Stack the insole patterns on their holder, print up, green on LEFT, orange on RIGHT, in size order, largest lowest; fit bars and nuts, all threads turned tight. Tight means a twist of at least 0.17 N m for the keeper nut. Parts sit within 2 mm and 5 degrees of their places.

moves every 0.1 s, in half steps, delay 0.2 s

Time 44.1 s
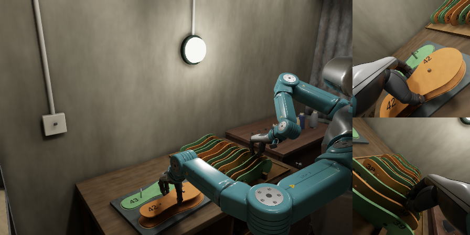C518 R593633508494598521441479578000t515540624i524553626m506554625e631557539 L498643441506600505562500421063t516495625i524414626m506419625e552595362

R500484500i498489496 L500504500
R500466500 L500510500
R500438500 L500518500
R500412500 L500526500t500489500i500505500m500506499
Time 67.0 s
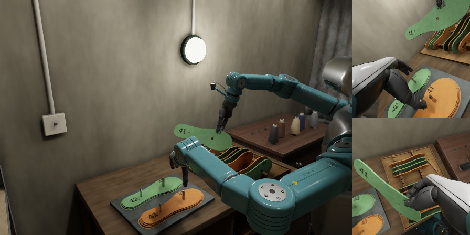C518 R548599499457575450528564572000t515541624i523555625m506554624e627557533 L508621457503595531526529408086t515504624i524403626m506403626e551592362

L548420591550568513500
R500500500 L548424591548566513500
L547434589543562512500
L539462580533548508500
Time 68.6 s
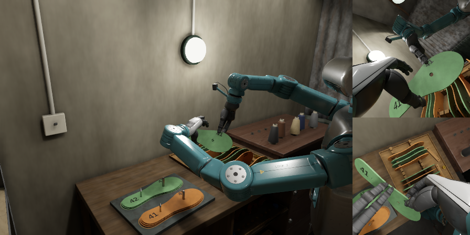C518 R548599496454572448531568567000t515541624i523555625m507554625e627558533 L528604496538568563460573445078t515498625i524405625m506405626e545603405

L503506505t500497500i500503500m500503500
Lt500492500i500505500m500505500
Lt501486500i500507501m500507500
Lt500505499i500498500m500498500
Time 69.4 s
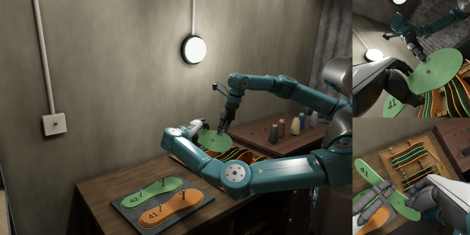C518 R548599496454572448531568567000t515541624i523555625m507554625e627558533 L529606498539568562460573445072t515497624i524408625m506413625e546603407

Lm500505500
Lm500505500
Lm500505500
Lt500499500i500502500m500500501
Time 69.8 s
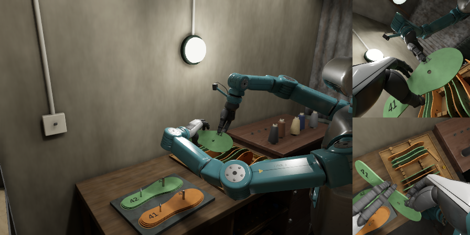C518 R548599496454572448531568567000t515541624i523555625m507554625e627558533 L529606498539568562460573445070t515497625i524407625m506418625e546603407

Lt500493501i500505501m500502500
Lt501487500i500508501m500505499
Lt501484500i500508501m500507498
Lm500508498
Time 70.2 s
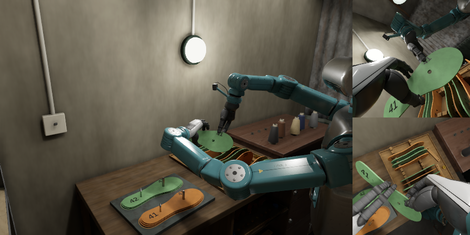C518 R548599496454572448531568567000t515541624i523555625m507554625e627558533 L529606497539568562460573445065t515495625i524411626m506419626e546603407

Lt501485499i499505500m500510498
Rt500516494i499493498
hold
Rt500512496i499494498m499496498
R500498500t500504499i500498499m500499499 L500496500
R500496500t500499500i500501500m500501500 L500494500
R500496500i500502500
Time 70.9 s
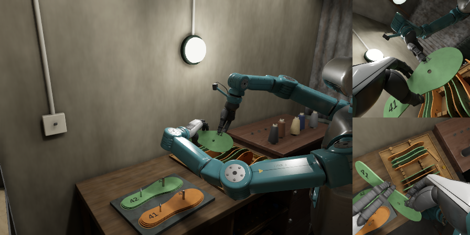C518 R548599496454572448531568567000t514540624i524555625m506554624e627558533 L529605497539568562460573445062t515494625i523414626m506419625e546603407

Rt500499499m500502500
Rt500498500i500502500m500503500
R500498500t500493500i500506500m500506500
R505490507
R512480516i500503500m500504501 L499500499500498500500
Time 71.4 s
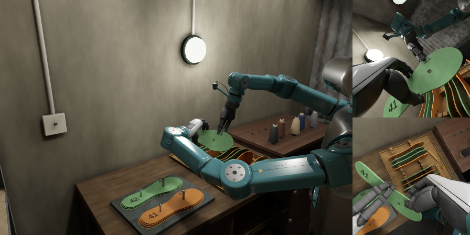C518 R548598496454572448531568567005t514537624i524558625m507557625e627557533 L529605498539568562460573445062t515493625i523414626m506419625e546603407

R518472524503498500500e521480516 L493504493496494499500
R524472527507492498500t501501500i500498500m500500501e524476516 L482510487490486499500
R538494520520480496500m500499500 L459524471477470499500
R553522510532466494500i500499500 L434536457467454498500
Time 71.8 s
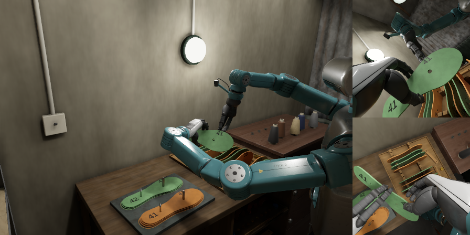C518 R551594500455573448530567568015t514532624i524562625m507562625e631554536 L528606497537569562462572443062t515493625i523414626m506419625e546603404

R567544500546452490500 L417544446460442497500e494478422
R576554498556442488500 L410548442456438496500e496466429
R582558498559440488500 L407550442453436496500e497460449
R585562498557440489500 L406552443453434496500e497458470
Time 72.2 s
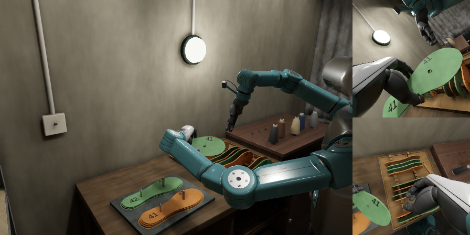C518 R564600502472587460511544589013t515533624i524561625m507561625e635551539 L513614487518583552488555417062t515493625i523414626m506419625e545599389

R586562496557440489500 L405552445453434496500
R585562495559440488500 L405554445453436499500
R578558494555444490500 L412558449456440498500
R568550496546452490500 L422558455462448498500
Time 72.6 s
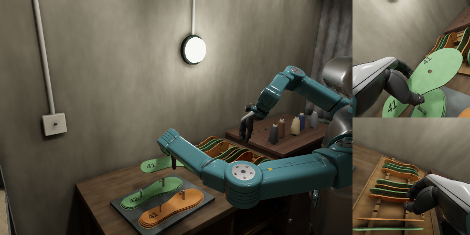C518 R583613502491599493470504595013t515533624i524561625m507561625e636547538 L492626474503597525532523408062t515493625i523414626m506419625e544591387

R548534497531468492500e487490472 L447544472473464497500
R525520498515482495500 L471528485484480500500
R510508498507494498500 L488514495493492502500
hold
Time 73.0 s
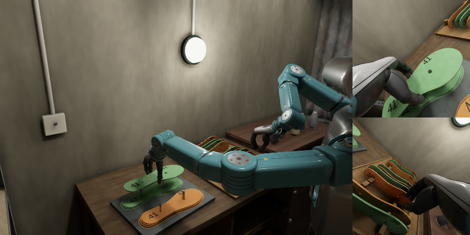C518 R595623503494598520442480579013t515533624i524561625m507561625e633545532 L478637465500600502561502421062t515493625i523414626m506419625e543589395

L501500501t499486499i501504499
R500500500499500499500
hold
hold
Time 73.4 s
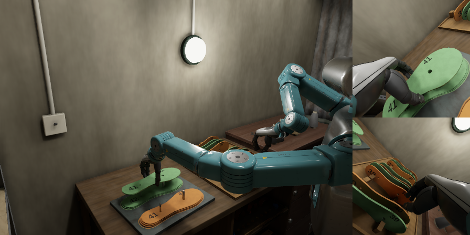C518 R596623503494597522441479578013t515533624i524561625m507561625e633545532 L477638465499600500562501422062t515493624i524414625m506419625e543589395

R500510500 L500502500
R501524501 L501504501497500500500
R501536501 L501506501
R501540499t500502500i500497500m500497500 L500504503497500503500
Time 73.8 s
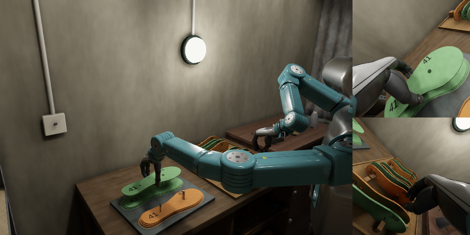C518 R596625503495597522441479578013t515533624i524561625m507561625e632547532 L477638465499600500562501422062t514493624i524414625m507419625e543590395

R501536499t500505500i500495500m500495500 L501508501t501485500i500504501
R500530500i500495500m500495500 L500510500
R500520500t500505500i500495500m500495500 L499512499
Rt500504500i500495500m500495500 L500512500
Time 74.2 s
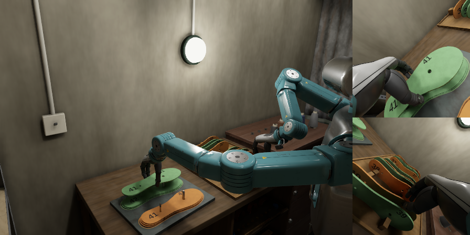C518 R596632503495597522441479578007t515536624i524557625m507558625e629552531 L477640465498600498562500422062t514493624i524414626m507419625e543590395

R500502500i500495500m500495500 L500510500
Rt500506498i499497499m499497498 L500506500
Rt501512495i498495497m499495496
Rt502517493i498493496m499493495
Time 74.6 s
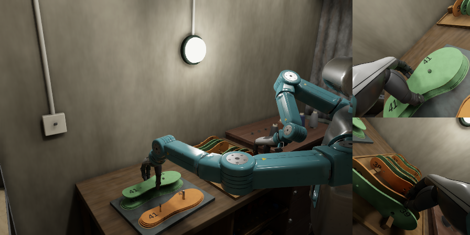C518 R596634502495597522441479578001t515538625i524554626m507554626e628553531 L477642465498600499562500422062t515493625i524414626m507419625e543591396

hold
Rt502516494i498492497m499492496
R500496500
R500484500 L500504500
R500464500 L500510500
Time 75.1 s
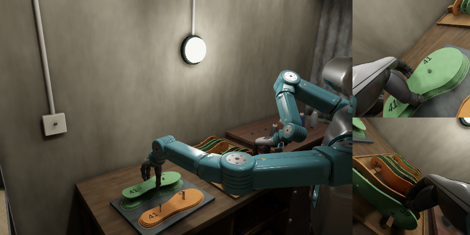C518 R596634502495597522441480578000t515540624i524554625m506554625e628553531 L477642465498600498562500422062t515493625i524414626m507419625e543591396

R500432500e532454507 L500520500
R499406501e544440507 L500528500t501489500i499503500m499507499
R492396501496504502500 L500528500t500496500i500501500m500502500
R480404498487512502500 L500522500t500501500i500499500m500499500
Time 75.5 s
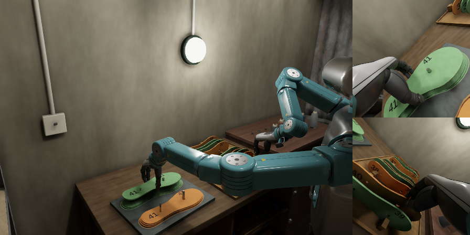C518 R596624503495597522441479578000t515540624i523554625m505554625e634544532 L477646465498600498562500422062t515493625i524414626m507419625e543593396

R454430497472530505500 L499514499t500501500
R427456494456546507500 Lt500502500i500498500m500498500
R410474493447556509500 L500498500t500502500i500497500m500498500
R405484493441562512500 L500492500t500505500i500494500m500493500
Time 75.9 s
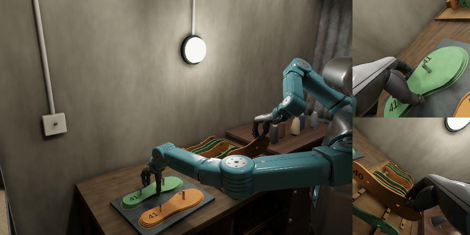C518 R589606502494600508454490588000t515540624i523554625m505554625e639541535 L477649465498600498562500422065t515495625i524412626m506417625e543594397

R402488493440564514500 L500472500t500507500i500492500m500487500
R403488492440564514500e471538493 L501448501
R404490490438564512500e471538490 L514430505507510501500i500498500e496468475
R407492490441562512500e472540489 L532422512517522502500
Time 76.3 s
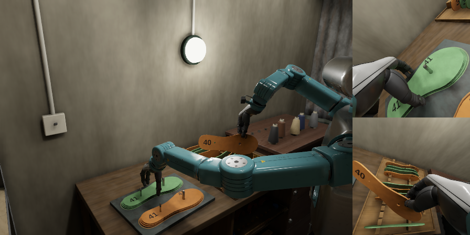C518 R568602499482594470497530595000t515540624i523554625m505553625e632550535 L477645465497600499562501422081t515501625i524405626m507407626e543592396

R426492490453550511500 L558418522530542502500
R447494493465536509500i498491496m500494497 L580420531540558503500
R471498496482520505500 L590420534546568506500
R489500498495508503500 L592418538550572507500
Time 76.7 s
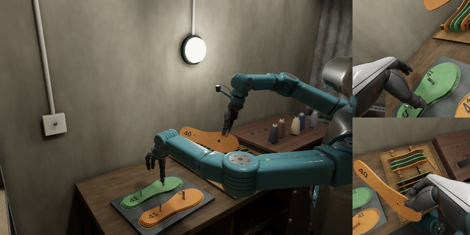C518 R550600496459575449528564572000t515540624i523554625m505553624e627557533 L486629469497599515543515411085t515503625i524404626m506404625e544589385

L593418540553572507500
L592418541551572505500
L591424545550572504500
L586436547547566504500
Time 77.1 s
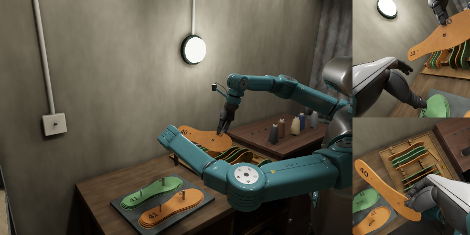C518 R547600495454572448531568567000t515540624i523554625m506553624e627557532 L506611478508588548495548412085t515503625i524404626m506404625e545596385

L571466547537550503500e498516562
L554492545523532501500
L532508533511516499500
L514514520
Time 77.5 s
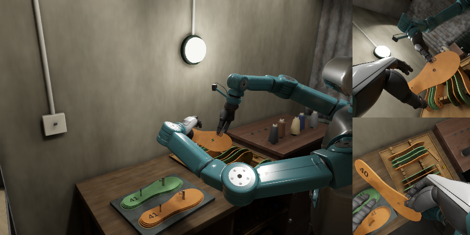C518 R547600496454572448531568567000t515540624i523554625m506553624e627557532 L523600488529572564461569440085t515503625i524404626m506404625e544599397

L505510510500502500500
hold
hold
hold
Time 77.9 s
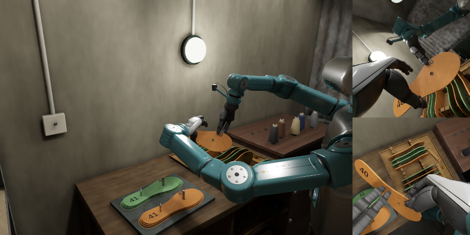C518 R547600495454572448531568567000t515540624i523554625m506553624e627557532 L526601492532570564458571444085t515503625i524404626m506404625e545601400

Rt501516494m500495498 L502504504500502497500t500496500i500502500m500504500
L505510510497504495500
L508518515495504493500i500502500
L508520518497502495500i500499500
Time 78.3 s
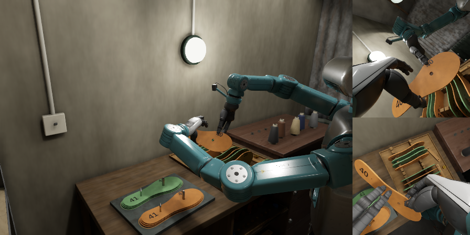C518 R547600495454572448531568567000t515540624i523554625m506553625e627557532 L527602493535570563459572444079t515500625i524406626m506406625e545601401

L508518515498502496500t500494501i499502500m500504500
L505512510t500501500i500499500m500500499
Lt500496500i500501500m500502500
L501502501t500503499i500499499m500498500
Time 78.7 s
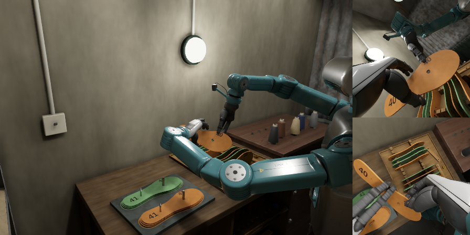C518 R547600495454572448531568567000t515540624i523554625m506553625e627557532 L528606496538569561460572443074t515497625i524407626m506409625e545602405

Lt500500499i500499500m500500501
Lt500503499i500501499m500498500
Lt500498500i500502500m500503500
Lt500494500i500504500m500505500
Li500505500m500505500
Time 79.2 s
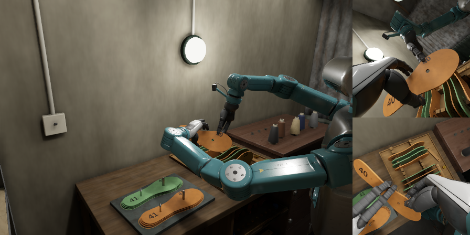C518 R547600495454572448531568567000t515540624i523554625m506553625e627557532 L529606496538570561460572443076t515498624i524407625m506408625e545602405

Lt500495500m500505500
Lt500495500i500504500m500505500
Lt499500500i500499500m500505500
Li500501500m500501500
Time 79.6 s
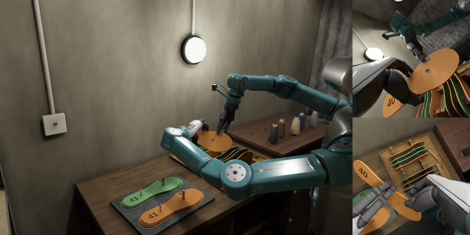C518 R547600495454572448531568567000t515540624i523554625m506553625e627557532 L529606496538570561460572443065t515492624i524411625m506415626e545602405

Lt500493500i500504500m500502499
Lt501486500i500507500m500505499
Lt501482499i500508500m500507499
Lm500507499
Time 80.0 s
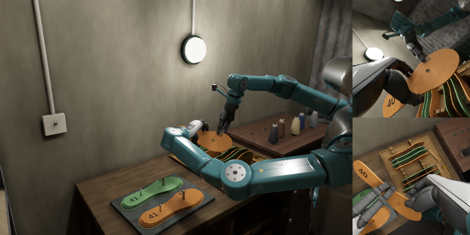C518 R547600495454572448531568567000t515540624i523554625m506553625e627557532 L529606496538570561460572443063t515491624i524412625m506416625e545602405

Li499509500m500508499
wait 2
R499496501t500508497i499495498m500497499 L500496500
R499494501t501500500i500499500m500499500 L500494500
R500496500t500499500i500501500m500501500
Rt500499500i500502500m500502500
Rt500499500i500503500m500503500
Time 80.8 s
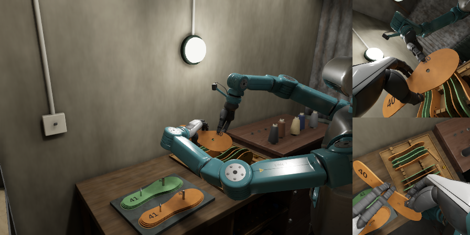C518 R547599496454572448531568567001t515538624i523555625m506554625e627557532 L528605496538570561460572443061t515491625i523412625m506416625e545602405

R501498501t500498500i500503500m500503500
R506488508t500494500i500506500m500506500
R512478516m500506500 L500500497t502483498
R520472526501496499500 L495504490496494499500
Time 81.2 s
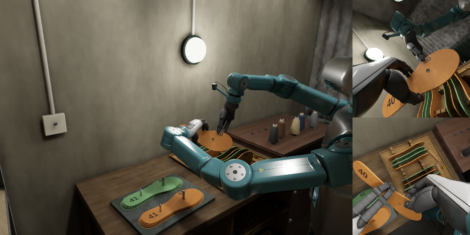C518 R547598496454572448531568567006t515536624i523558625m506557625e627557533 L529605496538570561460572443061t515491625i524412625m506417625e545602405

R525476533507492498500t501500500i501500500m500501500 L490510478490484499500
R530498535521478497500m500499500 L477524450479468497500
R537524533535464494500t500501500i500499500 L464536426467452495500e505490379
R543544536548452491500e519488517 L456544408460442494500e513472367
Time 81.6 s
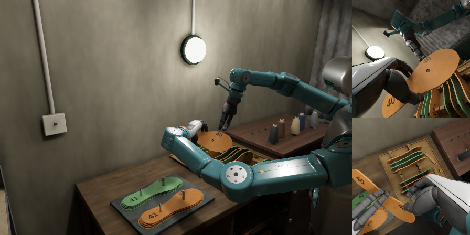C518 R552594502457574449528565571015t515532624i524562625m506562625e631554537 L527607493533573560465569436061t516490624i524412625m506416625e545603395

R551554539556442491500e522486517 L451550401457436494500e521460377
R555560541560438489500 L450552400456434493500e525454396
R555560541560440489500 L450550400456434493500
R553562539560440489500 L449550401456434493500
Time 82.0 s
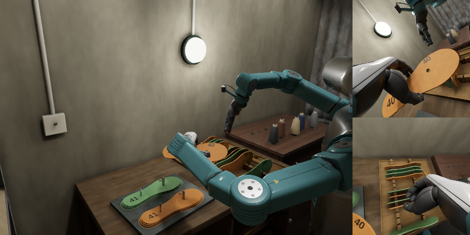C518 R563604510478592467499533594013t515533624i524561625m506561625e636552541 L516618473512588546502546411061t516490624i524412625m506416625e549595369

R555562538557440489500 L449552404456434493500
R550556534552446490500 L451556411460440494500
R544548528545454492500e512494508 L456556423464448495500
R529532518529470494500e506496502 L470544447474462496500
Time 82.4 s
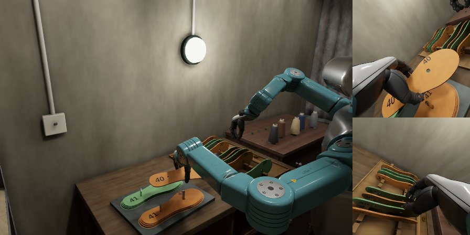C518 R575617520492600504458493590013t515533624i524561625m506561625e640551545 L505630451501598518547515413061t516490624i524412625m506416625e553589360

R515516508514486496500e501496499 L483528471486478498500
R504506504 L494514489493492499500
hold
R500500500500500500500
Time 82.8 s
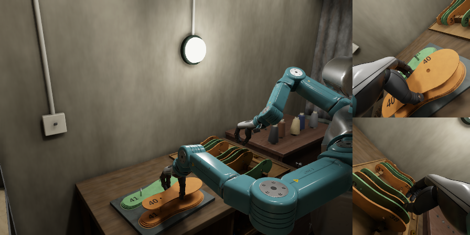C518 R580623524494598521441479578013t515533624i524561625m506561625e641550545 L499638440501600503567501425061t516490624i524412625m506416625e553590359

hold
R500500500
R500510500 L499502501
R500522500 L499504501501502499500
R499534499 L499504501
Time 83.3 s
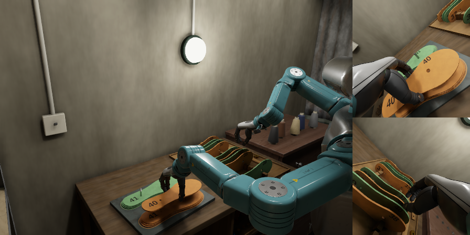C518 R580623524494597521441479578013t515533624i524561625m506561625e641551545 L499638440501600502567501425061t516490624i524412625m506416625e553590360

R499540499t500503500i500497500m500498500 L499504501501502499500
R501538499t500505500i500495500m500496500 L500508500
R501530499i500495500m500496500 L500510500501500499500
R500518500t500505500i500495500m500496500 L500512500
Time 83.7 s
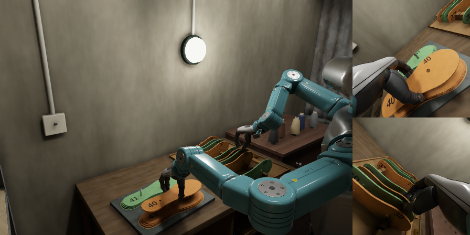C518 R580631524494598521441479578011t515534624i524560625m506560625e638555545 L499639441502600503565501424061t516490624i524412625m506416625e552590360

R500508500t500504500i500495500m500496500 L500514500
Rt500504500i500494500m500496500 L500510500
Rt500501500i500498500m501500500 L500506500
Rt501507497i499496497m500498498
